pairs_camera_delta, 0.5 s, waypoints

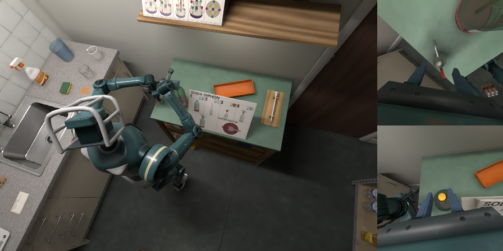R -92 -271 1218, 19 -34 92, 98 8 -17, 36. L -222 -218 1425, 13 34 93, 28 89 -36, 62. Base. Camera 1331, -13 -34 -93

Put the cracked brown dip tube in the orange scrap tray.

R: position x=+5 y=+6 z=+26 rotation rx=+0.0 ry=-0.1 rz=+0.1 grip=-1 | L: position x=+0 y=+0 z=+0 rotation rx=+0.0 ry=+0.0 rz=+0.1 | base forward=+0 left=+0 turn_left=+0.0
